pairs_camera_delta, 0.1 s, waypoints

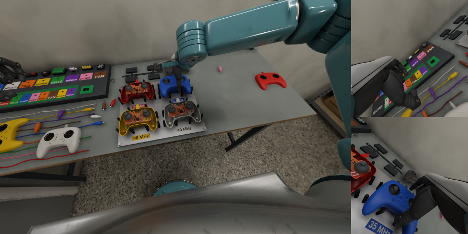R 7 -155 488, 0 51 86, -14 -85 50, 58, tips 15 -4 125, 15 95 125, 6 44 69. L -458 -83 348, 0 51 86, 19 85 -50, 28, tips 16 -17 107, 16 -77 108, 6 -43 74. Base. Camera 400, 0 -50 -86

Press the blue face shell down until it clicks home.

R: position x=+0 y=+0 z=+0 rotation rx=+0.0 ry=+0.4 rz=-0.2 grip=-3 thumb thumb_x=+0 thumb_y=+3 thumb_z=+0 index index_x=+0 index_y=+0 index_z=+0 middle middle_x=+0 middle_y=+0 middle_z=+4 | L: position x=+0 y=+0 z=+0 thumb thumb_x=+0 thumb_y=+0 thumb_z=+0 index index_x=+0 index_y=+0 index_z=+0 middle middle_x=+0 middle_y=+0 middle_z=+0 | base forward=+0 left=+0 turn_left=+0.0
